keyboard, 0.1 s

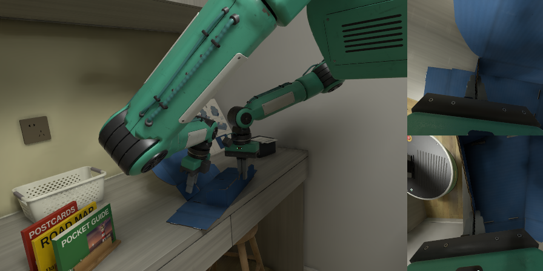R 111 361 920, -1 100 -1, -89 0 45, 3. L -73 361 843, -27 95 12, 45 1 89, 2. Base. Camera 412, -2 22 98, 100 8 0

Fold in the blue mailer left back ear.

R> a2 s1 e3 x3 L> a1 f2 w5 i3 e3 j5 x2
